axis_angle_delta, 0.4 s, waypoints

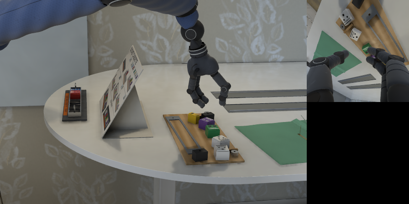R 864 -404 1224, 33 -4 -94, -47 86 -20, 51, tips 0 -37 176, 15 36 177, -15 36 178. Base. Camera 25 -1664 1728, 41 85 -32, 90 -43 2

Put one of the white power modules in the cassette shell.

position: 2.2 -3.9 -7.5; rotation: 0.28 0.62 -0.73 29.2; gripper: 5.1; thumb: 0.0 0.0 0.0; index: 0.0 -0.1 0.0; middle: 0.0 0.0 0.0
base: 0.0 0.0 0.0
